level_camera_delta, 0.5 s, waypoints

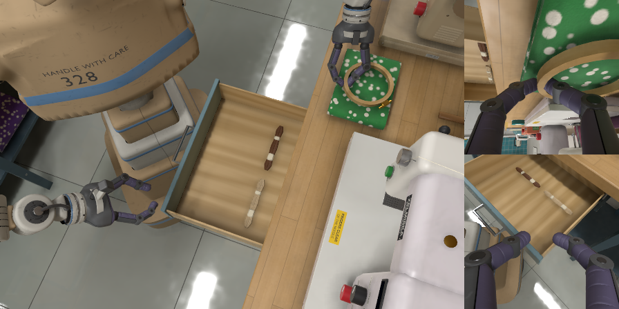R -233 799 177, 68 68 28, 40 -3 -92, 26, tips 0 -21 146, 0 21 147. L 231 841 471, -2 81 -59, 100 -1 -5, 2, tips 0 9 145, 0 -9 146. Camera 1028, -6 95 32, 100 6 0

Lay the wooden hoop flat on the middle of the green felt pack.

R499500500500500500501t500500500i500500500 L500506500501500500498t500479488i500532480
